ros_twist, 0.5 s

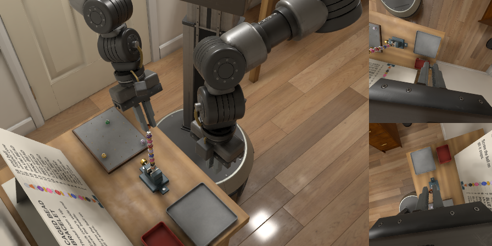R 555 87 263, 19 36 -91, 88 -47 0, 11. L 610 281 277, 0 -1 -100, 40 92 -1, 11. Base. Camera 1091 430 1045, -57 -26 -78, -41 91 0

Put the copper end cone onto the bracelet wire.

right_twist: {linear: {x: 0.001, y: 0.001, z: -0.008}, angular: {x: 0.00, y: 0.00, z: 0.00}}
right_gripper: {position: 0.007}
left_twist: {linear: {x: 0.000, y: 0.000, z: 0.000}, angular: {x: 0.00, y: 0.00, z: 0.00}}
left_gripper: {position: 0.000}
cmd_vel: {linear: {x: 0.000, y: 0.000}, angular: {z: 0.000}}
